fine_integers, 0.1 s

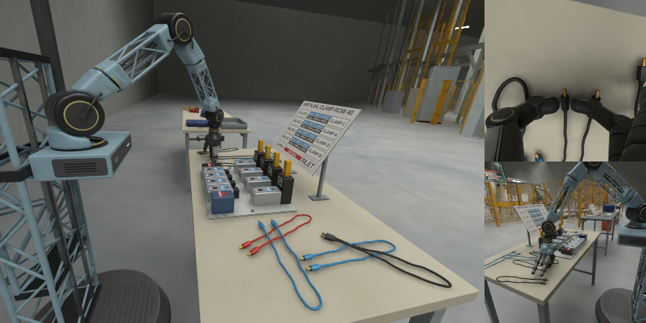R 581 451 866, 0 11 -99, -4 99 11, 17, tips 0 -21 158, 30 125 157, 0 19 160, -30 125 157. Base. Camera 377 -852 1309, 27 91 -32, 96 -27 5
58073,45064,86576,588,-31341,-1760,1701,0,-2134,15762,3034,12479,15668,0,1897,15977,-3034,12480,15668,0,0,0

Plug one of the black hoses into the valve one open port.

58074,45100,86557,725,-31333,-1755,736,0,-1643,15764,3034,12431,15635,0,1407,15977,-3034,12431,15635,9,0,-1
